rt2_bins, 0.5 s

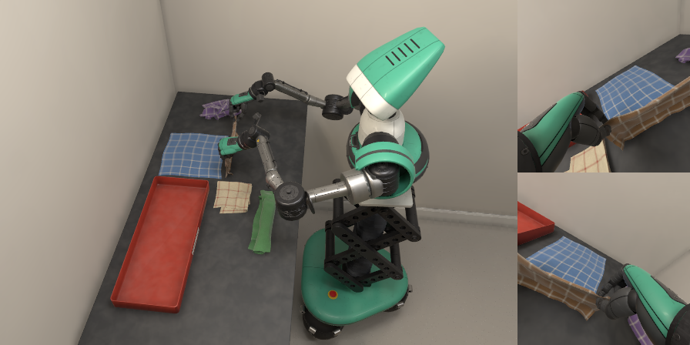R 581 -255 965, 16 18 -97, 99 -1 16, 0, tips 16 39 124, 17 53 125, 7 45 63, -10 43 56, -22 42 51. L 580 -36 964, 15 -17 -97, -99 0 -15, 0, tips 15 -40 123, 17 -53 124, 7 -45 63, -10 -43 56, -22 -42 51. Base. Camera 299 1194 2229, 8 -67 -74, -99 -12 0

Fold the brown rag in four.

0 104 128 104 130 118 128 255 128 128 128 128 128 128 128 128 128 128 128 128 128 128 128 104 128 104 127 117 128 255 128 128 128 128 128 128 128 128 128 128 128 128 128 128 128 128 128 128
